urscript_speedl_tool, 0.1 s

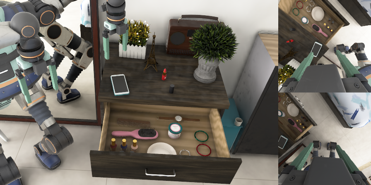R -265 594 623, 0 100 0, -73 0 -69, 80. L -57 634 913, 0 100 0, -72 0 -69, 80. Camera 1572, 4 68 73, 100 -5 0

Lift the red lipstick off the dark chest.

speedl(in_tool([0.000, 0.000, 0.083, 0.00, 0.00, 0.00]), a=5) # right
rq_move(0) # right
speedl(in_tool([0.000, 0.000, 0.082, 0.00, 0.00, 0.00]), a=5) # left
rq_move(0) # left
